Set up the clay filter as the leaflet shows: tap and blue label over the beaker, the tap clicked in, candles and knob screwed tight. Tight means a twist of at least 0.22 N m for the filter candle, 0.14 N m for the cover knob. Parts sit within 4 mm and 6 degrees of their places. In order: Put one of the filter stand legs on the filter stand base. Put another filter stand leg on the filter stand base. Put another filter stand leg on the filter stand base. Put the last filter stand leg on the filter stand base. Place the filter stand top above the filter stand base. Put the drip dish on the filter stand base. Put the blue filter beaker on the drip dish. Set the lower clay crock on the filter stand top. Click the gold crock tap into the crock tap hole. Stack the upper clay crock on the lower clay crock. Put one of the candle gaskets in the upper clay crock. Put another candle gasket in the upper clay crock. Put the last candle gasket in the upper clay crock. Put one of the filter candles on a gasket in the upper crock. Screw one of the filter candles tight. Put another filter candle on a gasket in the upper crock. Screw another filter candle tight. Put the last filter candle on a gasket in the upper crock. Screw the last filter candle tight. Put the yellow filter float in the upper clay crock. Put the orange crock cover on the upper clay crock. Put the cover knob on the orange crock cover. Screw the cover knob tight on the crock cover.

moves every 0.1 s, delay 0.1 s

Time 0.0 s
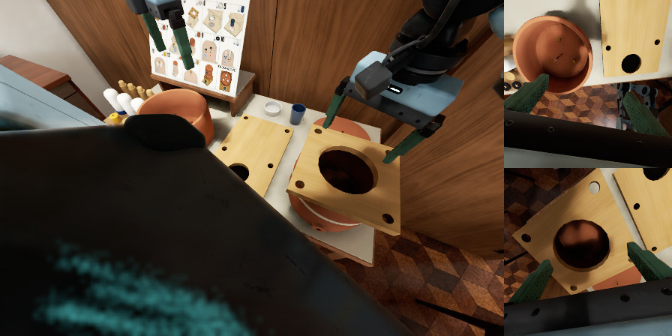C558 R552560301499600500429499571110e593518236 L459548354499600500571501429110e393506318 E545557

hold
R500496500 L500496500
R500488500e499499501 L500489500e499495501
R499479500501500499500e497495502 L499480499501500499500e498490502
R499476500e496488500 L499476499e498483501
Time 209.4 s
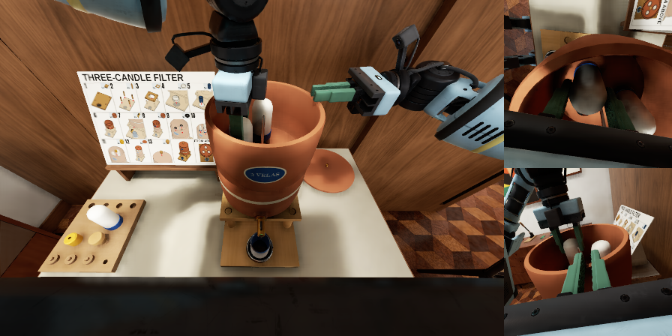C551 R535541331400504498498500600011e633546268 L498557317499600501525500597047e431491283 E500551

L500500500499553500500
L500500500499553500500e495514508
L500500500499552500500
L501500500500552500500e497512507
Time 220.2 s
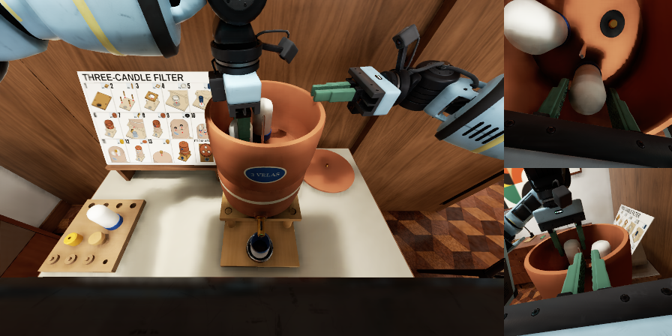C551 R535541331400504498498500600011e633546268 L498558317499600500529501404055e426509293 E500551

L500500501501451499500e500488494
L500500501500451499500
L500500500500450500500e502487493
L500501500500450500500
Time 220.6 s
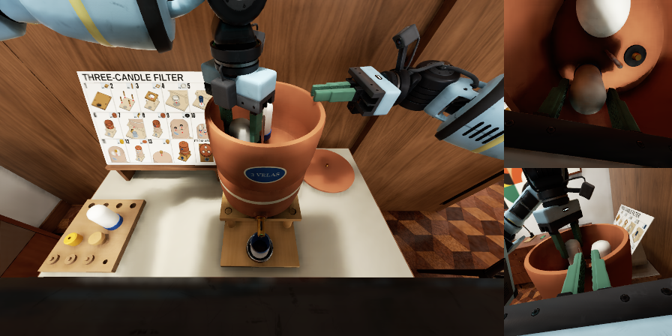C551 R535541331400504498498500600011e633546268 L498557317499600500591501460055e427502290 E500551

L500500500500451500485e503487493
L500500501500464500500
L500500501500485500500
L500500501500510500500
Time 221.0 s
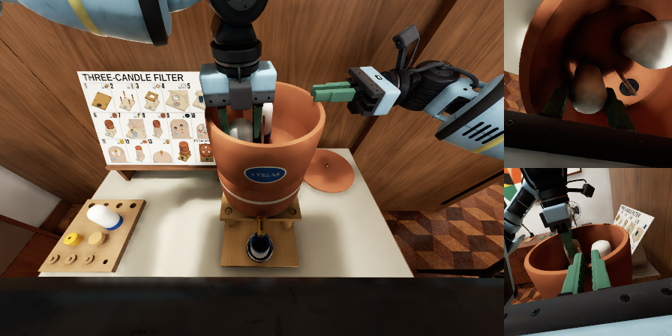C551 R535541331400504498498500600011e633546268 L498558317499600500599501517048e428498288 E500551

L500500501500533500500
L500500501500545500500e496510505
L500500501500548500504
L501500501500549500500
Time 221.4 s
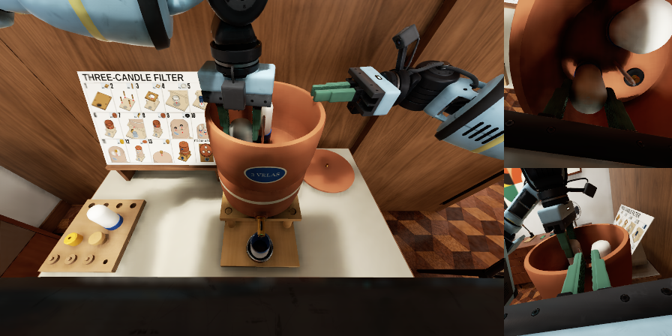C551 R535541331400504498498500600011e633546268 L498558317499600501597501478047e427501289 E500551

L501500501500549500500e500511506
L501500500500548500500
L501500500500548501500e500510505
L501500500500549501500
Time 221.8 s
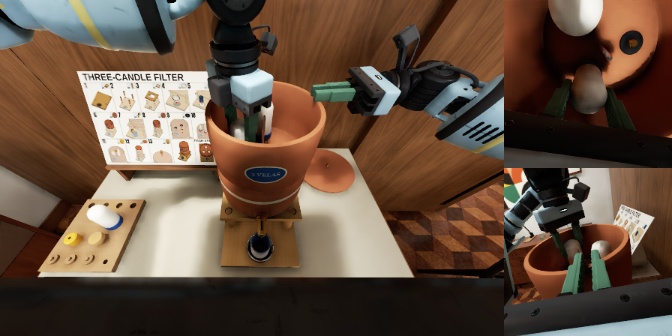C551 R535541331400504498498500600011e633546268 L498558317499600501557501418048e426506292 E500551

L501500500500549500500e501508504
L502500500500549500500
L502500500500549500500
L502500499500549501500e502509504
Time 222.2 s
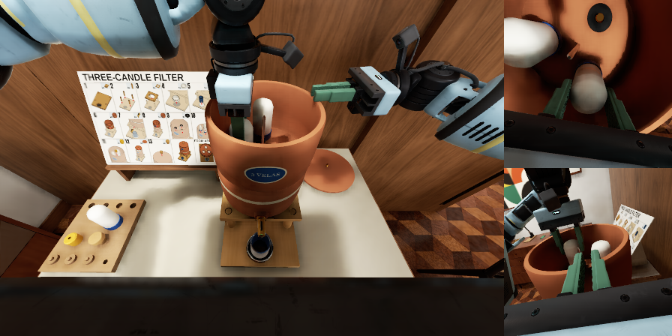C551 R535541331400504498498500600011e633546268 L498558317499600501485501401048e425511294 E500551

L501500499500549501500
L501500499499548500500e502507503
L501500499499548500500
L501500499499549501500
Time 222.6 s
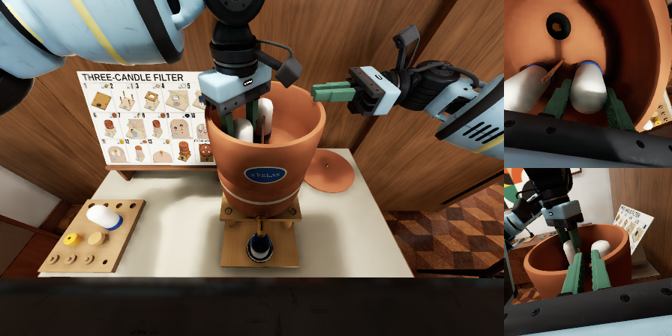C551 R535540331400504498498500600011e633546268 L498557317499600501417500444048e425516296 E500551

L501500499500549501500e502507503
L501500498500537501500
L501500499500520500500
L500500499499509500500
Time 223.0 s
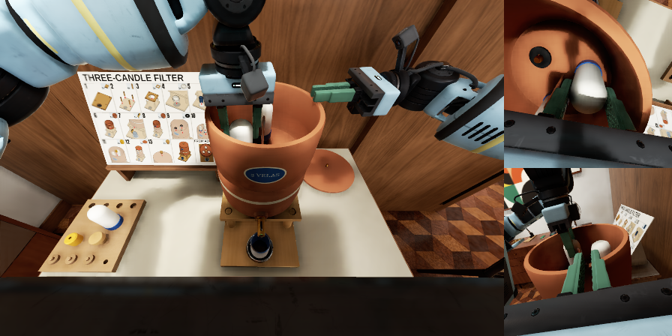C551 R535541331400504498498500600011e633546268 L498558317499600501400499501047e426519297 E500551

hold
hold
hold
L500500500500501500511
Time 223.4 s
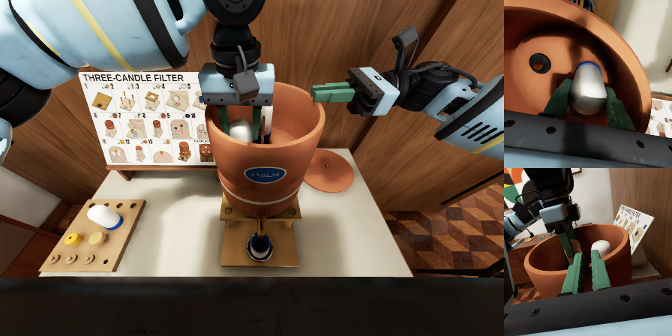C551 R535541331400504498498500600011e633546268 L498558317499600501400499505047e426519297 E500551

hold
hold
hold
L500498501
L501490501
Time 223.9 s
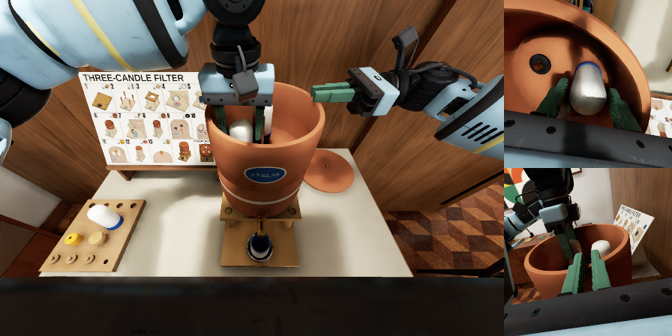C551 R535541331400504498498500600011e633546268 L498558317499600501400499506058e426519297 E500551

L501479500500500500504e504486496
L499469500e503473491
L495464500500498500500e500472489
L486468499500494500500e490475487
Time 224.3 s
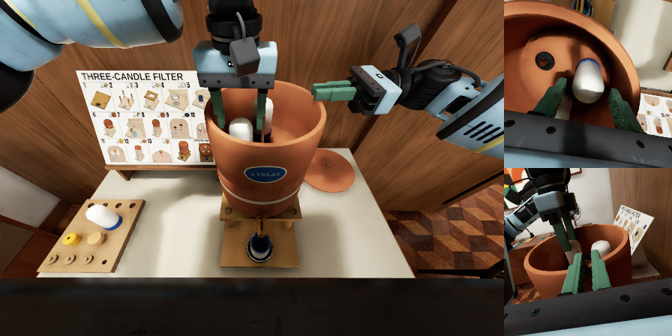C551 R535541331400504498498500600011e633546268 L498546316499600501400499505062e427509294 E500551

L475481498499490500500e480481486
L465489496500486500500e470487485
L459497494500482500500e462496485
L457501494499481500500e461501485
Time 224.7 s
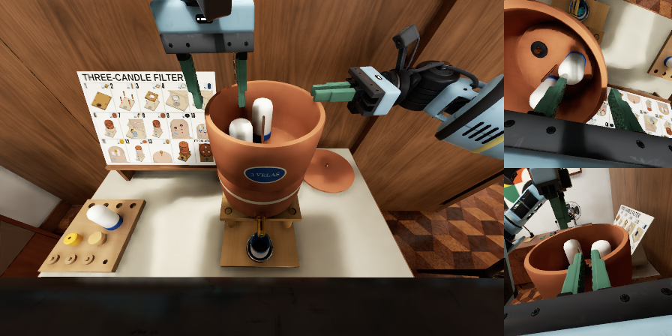C551 R535541331400504498498500600011e633546268 L488539315499600501400499491062e419504289 E500551

L457504495499482500500e462504484
L458511495500482500500e463508484
L458519494500483501500e462513483
L459527495499483501500e462517482
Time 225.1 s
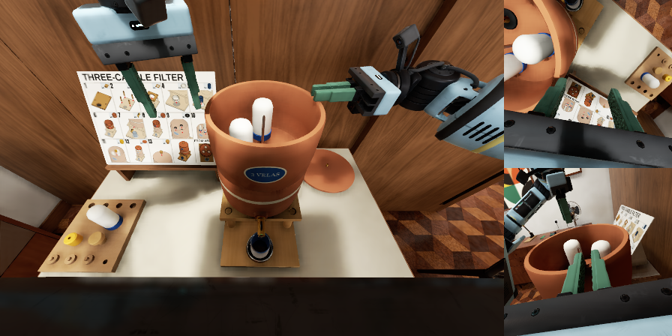C551 R535541331400504498498500600011e633546268 L469541313500600500407500463062e401506282 E500551

L460533495499483500500e465520482
L460535495500483500500e465521479
L460535495500483500500e467522477
L460534495500483500500e470521475
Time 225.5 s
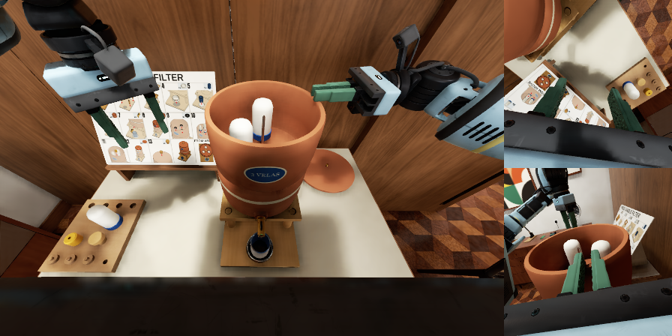C551 R535541331400504498498500600011e633546268 L451555310500600500420500440062e385514273 E500551

L460535495500483500500
L459534495500483500500
L459535495500483500500
L460535495500483500500
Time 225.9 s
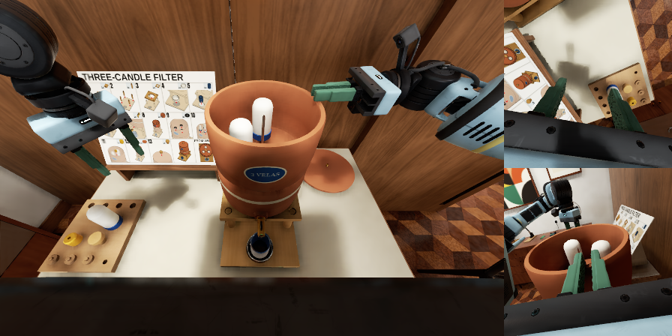C551 R535541331400504498498500600011e633546268 L432570308500600500439500421062e372524261 E500551

L460534495500483500500
L460534495500483500500
L460535495500483500500
L460535495500483501500
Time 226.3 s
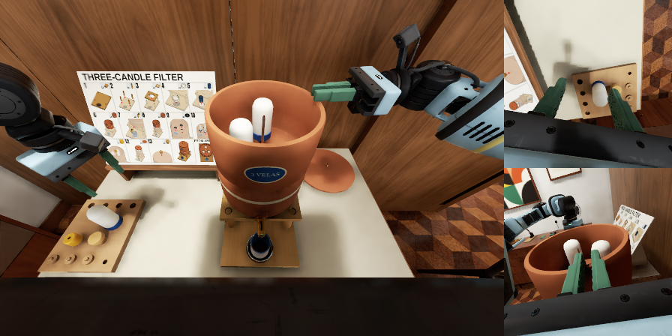C551 R535541331400504498498500600011e633546268 L414586305500600500462500408062e363535248 E500551

L460534495500484501500
L461534495500484500500
L465533496500485500500
L473528497500488500500
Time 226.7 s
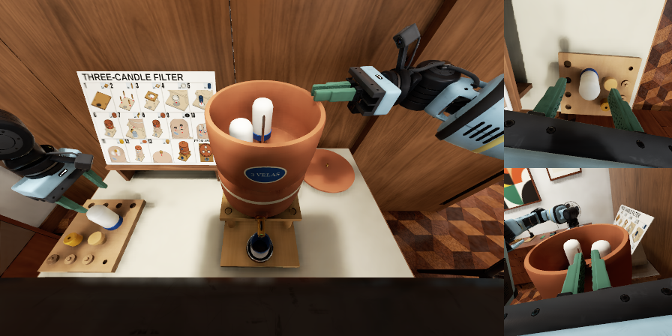C551 R535541331400504498498500600011e633546268 L395603302500600500489500401062e359542234 E500551

L482521498500492500500
L492511499
L498503500
hold
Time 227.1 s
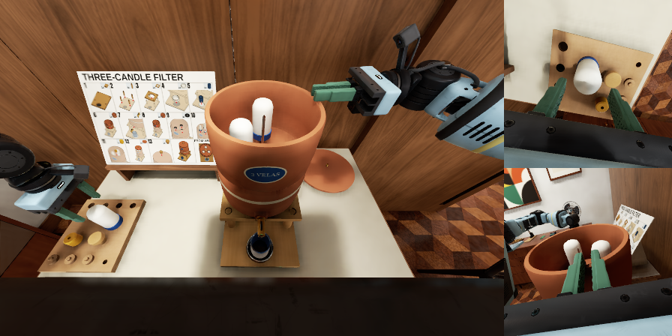C551 R535541331400504498498500600011e633546268 L388611301500600500499500400062e358543232 E500551

hold
L500508501
L500516501
L500521501
L500523500
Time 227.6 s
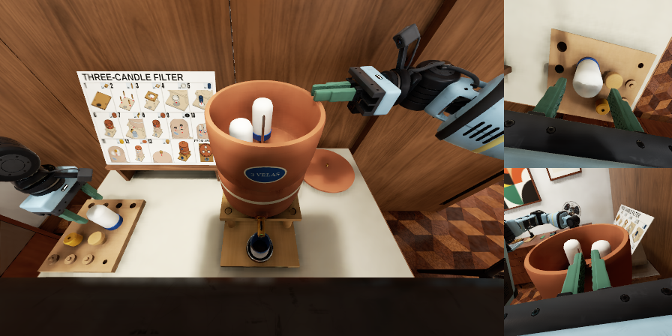C551 R535541331400504498498500600011e633546268 L388614302500600500499500400062e358543232 E500551

L500520500
L500514500
L501507501
hold
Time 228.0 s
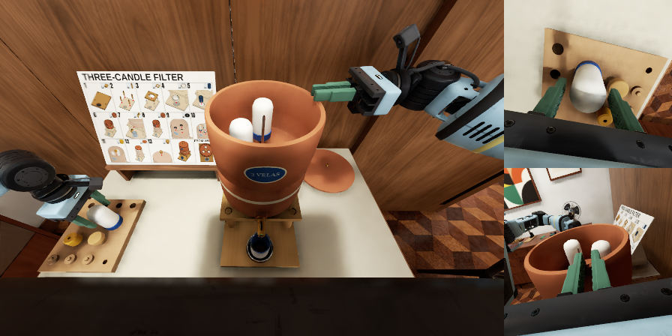C551 R535541331400504498498500600011e633546268 L388623301500600500499500400062e359545234 E500551

hold
L500500500500500500473
hold
hold
